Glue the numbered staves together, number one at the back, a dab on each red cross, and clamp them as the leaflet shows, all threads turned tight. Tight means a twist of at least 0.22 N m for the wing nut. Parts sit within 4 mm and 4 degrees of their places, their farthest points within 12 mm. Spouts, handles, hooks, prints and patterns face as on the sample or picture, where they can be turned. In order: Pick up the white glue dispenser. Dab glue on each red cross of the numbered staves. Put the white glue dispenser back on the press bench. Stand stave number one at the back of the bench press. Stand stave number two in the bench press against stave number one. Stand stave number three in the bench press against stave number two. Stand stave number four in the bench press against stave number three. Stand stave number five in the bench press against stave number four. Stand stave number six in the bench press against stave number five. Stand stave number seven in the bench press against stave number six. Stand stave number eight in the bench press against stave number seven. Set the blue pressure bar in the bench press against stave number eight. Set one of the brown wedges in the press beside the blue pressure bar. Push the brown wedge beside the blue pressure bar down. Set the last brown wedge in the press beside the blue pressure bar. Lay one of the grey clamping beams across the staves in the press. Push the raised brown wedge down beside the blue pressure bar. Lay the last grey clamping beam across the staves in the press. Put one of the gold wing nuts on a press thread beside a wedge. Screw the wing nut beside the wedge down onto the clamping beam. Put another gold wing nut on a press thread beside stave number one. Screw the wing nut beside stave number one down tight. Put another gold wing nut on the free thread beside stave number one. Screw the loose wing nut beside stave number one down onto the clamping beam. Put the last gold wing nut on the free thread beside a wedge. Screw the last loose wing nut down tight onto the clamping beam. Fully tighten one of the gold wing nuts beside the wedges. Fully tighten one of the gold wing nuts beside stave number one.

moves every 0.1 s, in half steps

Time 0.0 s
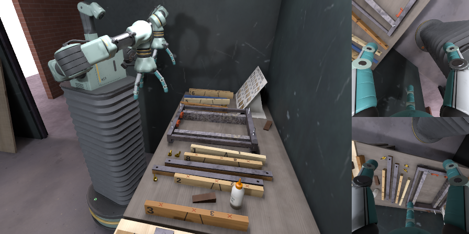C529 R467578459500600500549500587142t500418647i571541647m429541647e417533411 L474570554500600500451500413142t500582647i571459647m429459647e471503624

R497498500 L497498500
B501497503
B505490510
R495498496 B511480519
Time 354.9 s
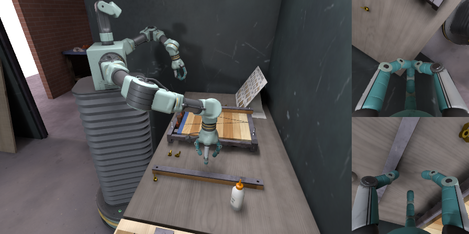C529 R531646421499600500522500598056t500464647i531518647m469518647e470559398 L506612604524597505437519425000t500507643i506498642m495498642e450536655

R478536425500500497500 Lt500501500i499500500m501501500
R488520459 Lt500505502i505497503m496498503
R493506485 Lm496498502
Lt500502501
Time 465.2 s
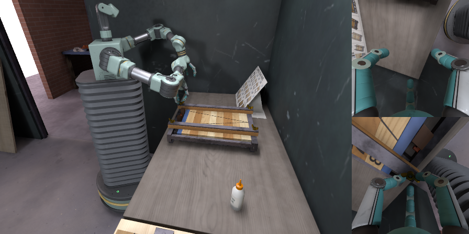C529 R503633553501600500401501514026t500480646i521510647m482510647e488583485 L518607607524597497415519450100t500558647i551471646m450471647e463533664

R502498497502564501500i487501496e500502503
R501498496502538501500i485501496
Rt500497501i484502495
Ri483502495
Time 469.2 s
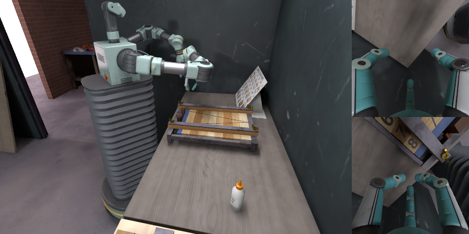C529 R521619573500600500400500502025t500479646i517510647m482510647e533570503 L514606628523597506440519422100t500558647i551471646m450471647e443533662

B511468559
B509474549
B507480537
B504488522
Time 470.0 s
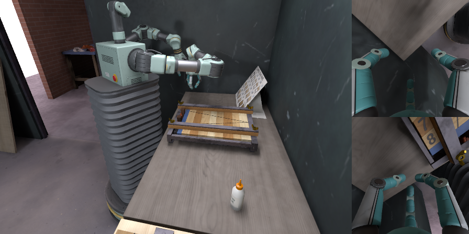C529 R528618579500600500402500480025t500479646i517510647m482510647e549569515 L510606637522597509452519415100t500558647i551471646m450471647e434533659

R573498380500442500500
R574500375500438500500
R571498376500438500500
R566498380500438500500
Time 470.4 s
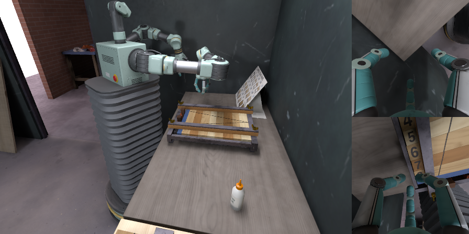C529 R542619555500600500417500444025t500479646i517510647m482510647e549564488 L511606636522597510452519415100t500558647i551471646m450471647e435533659

R565498384500438500500
R565498384498438499500
R567500381498438499500
R568500379498438499500
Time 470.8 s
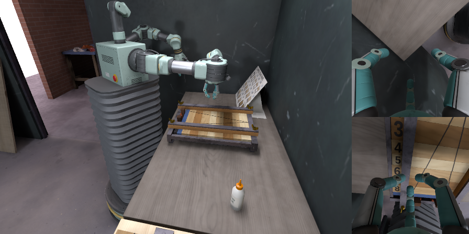C529 R555619533500600500446500416025t500479646i517510647m482510647e542560466 L510606636522597510452519415100t500558647i551471646m450471647e434533659

R570502380500438500500
R569502382500438500500
R566502382500438500500
R566502382500438497500
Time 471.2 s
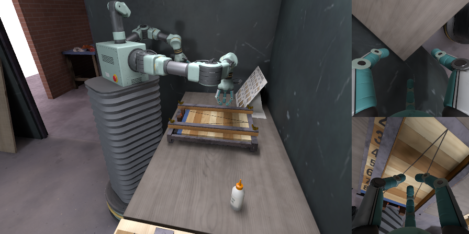C529 R569620510499600500483500401025t500479646i517510647m482510647e533558451 L511606636522597510452519415100t500558647i551471646m450471647e434533659

R566504382500438497500
R567506381498438499500
R567508381498438499500
R569510382498438499500
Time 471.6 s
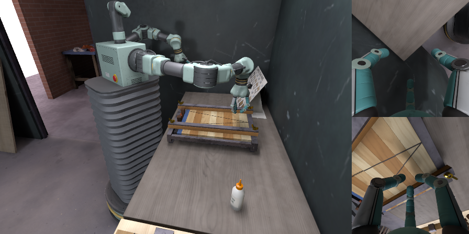C529 R583622488500600500522500403025t500479646i517510647m482510647e528558444 L511606636522597510452519415100t500558647i551471646m450471647e434533659

R566512382498438499500
R564512386500438500500
R556512400501446498500
R542512422500456497500
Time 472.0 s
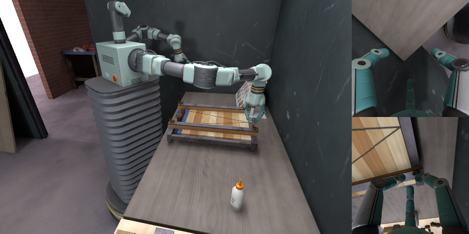C529 R595625467499600501556501417025t500479646i517510647m482510647e528558444 L511606636522597510452519415100t500558647i551471646m450471647e434533659

R524506453500474497500
R509500481498488499500
hold
hold
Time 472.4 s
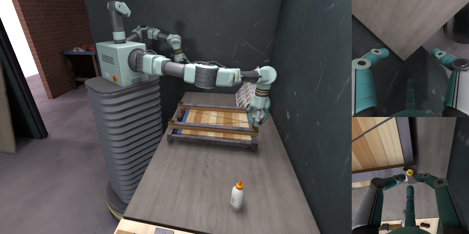C529 R598626463500600500563500422025t500479646i517510647m482510647e529559445 L511607636522597510452519415100t500558647i551471646m450471647e434533659

hold
hold
R494506498
R491516499
R491526499
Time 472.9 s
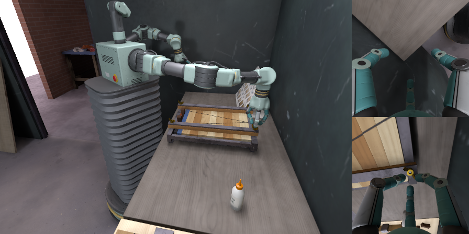C529 R597628463500600500563500422025t500479646i517510647m482510647e529559445 L511606636522597510452519415100t500558647i551471646m450471647e434533659

R494528501
R496526499
R497518500500506500500
R494508501500530500500
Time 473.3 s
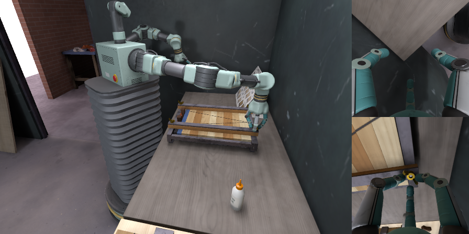C529 R597633463500600500562500421025t500479646i517510647m482510647e529560446 L511606636522597510452519415100t500558647i551471646m450471647e434533659

R492500504500556500500
R492496504500574500500
R490496503500580500500
R491496506500580500500
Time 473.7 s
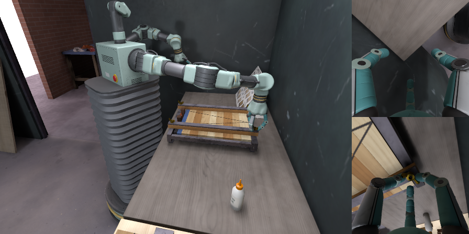C529 R596634464500600500525500403026t500479646i520510647m482510647e529560445 L511606636522597510452519415100t500558647i551471646m450471647e434533659

R494496505498580499500i497500499
R495496506498580499500
R495496506500580500500i495501499
R495496506501580498500t500501500
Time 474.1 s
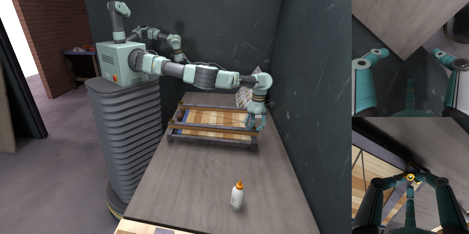C529 R595634465500600500473500404026t500479646i520510647m482510647e529560445 L511606636522597510452519415100t500558647i551471646m450471647e434533659

R498496506500582500500i495501499
R498496506500582500500i494501499
R499496504500582500500t500501500
R499496504500580500500i493501498
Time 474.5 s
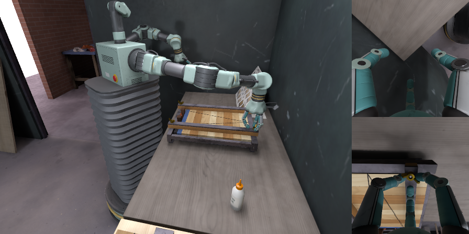C529 R595633466500600500429500430026t500480647i520510647m482510647e529560445 L511607636522597510452519415100t500558647i551471646m450471647e434533659

R499496504500576500500
R499496502498552499500
R498496499498526499500i492501498
R497496498
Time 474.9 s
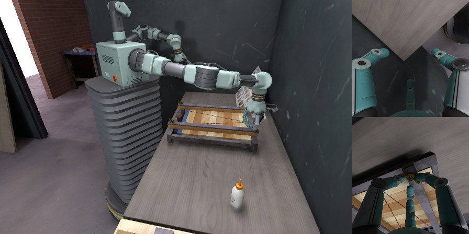C529 R596633467500600500409500459026t500480647i519510647m482510647e529560446 L511607636522597510452519415100t500558647i551471646m450471647e434533659

hold
Ri492500497
R497496498500516500500
R497496500500542500500
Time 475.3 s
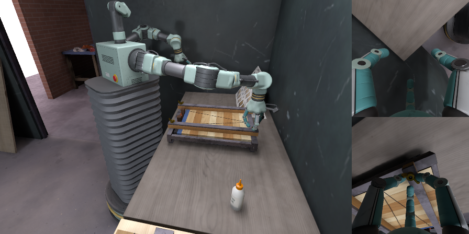C529 R596634467500600500408500462025t500480647i519510647m482510647e529560446 L511606636522597510452519415100t500558647i551471646m450471647e434533659

R499496502500564500500i492500497
R502496501500574500500i491500497
R502496501500576500500
R501496498500576500500
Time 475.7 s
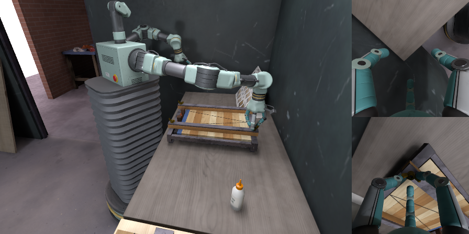C529 R597633469500600500400500503027t500481647i523509648m482510647e530561447 L511607636522597510452519415100t500558647i551471646m450471647e434533659

R501496496500562500500t500499500i485501496
R499498492500538500500i483501495
Ri482501495
R494496491t500498500i480500494
